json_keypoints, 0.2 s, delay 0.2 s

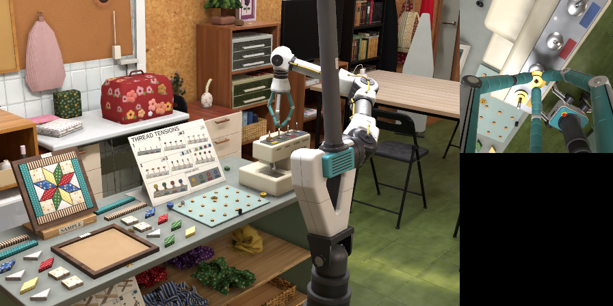R 596 -444 1050, 0 0 -100, -100 -1 0, 16, tips 0 -13 198, 14 7 198, -13 7 199. Base. Camera -893 1388 1717, 66 -68 -32, -71 -70 1
{"arm": {"points": [595.9, -443.6, 1169.8, 613.6, -443.7, 1049.8, 577.4, -444.0, 1049.9], "thumb": [0.0, -12.9, 198.0], "index": [13.7, 7.5, 198.3], "middle": [-13.1, 7.4, 198.5]}, "base": [0.0, 0.0, 0.000]}

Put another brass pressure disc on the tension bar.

{"arm": {"points": [596.2, -443.5, 1158.5, 606.5, -443.6, 1038.5, 585.2, -443.8, 1038.5], "thumb": [0.0, -5.8, 195.8], "index": [2.6, 0.8, 194.2], "middle": [-1.4, 0.5, 194.2]}, "base": [0.0, -0.1, 0.000]}
